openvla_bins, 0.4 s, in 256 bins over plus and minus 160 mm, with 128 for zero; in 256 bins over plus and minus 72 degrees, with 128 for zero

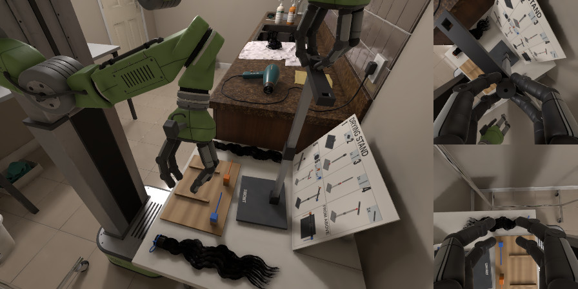R -62 74 417, -12 95 28, -96 -18 22, 32, tips 18 -24 146, 18 24 147, -18 24 147, -18 -24 147. L 207 -173 412, 0 75 66, 56 55 -62, 13, tips 19 15 147, 18 -15 147, -18 -14 147, -18 15 147. Base. Camera 650, 0 -76 -65

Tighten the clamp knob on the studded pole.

128 128 128 128 128 128 64 128 128 128 128 128 128 128 128 128 128 128 128 128 128 128 128 128 128 0 128 123 128 128 128 128 128 134 128 128 125 128 128 128 128
